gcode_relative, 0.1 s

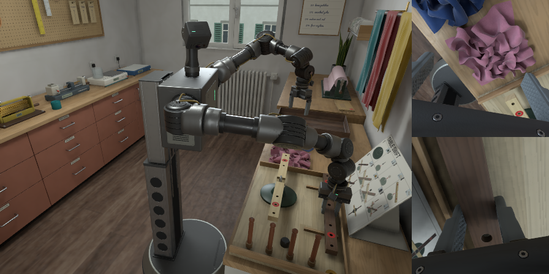R 662 -186 40, 0 0 -100, -99 14 0, 36. L 551 349 271, 0 0 -100, 61 -79 0, 110. Base. Camera 353 -1089 789, -19 87 -45, 98 22 0

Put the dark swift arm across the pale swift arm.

T1 G91 G1 X-4.9 Y1.7 Z16.0 A-0.1 B0.1 C-2.0 S25.6
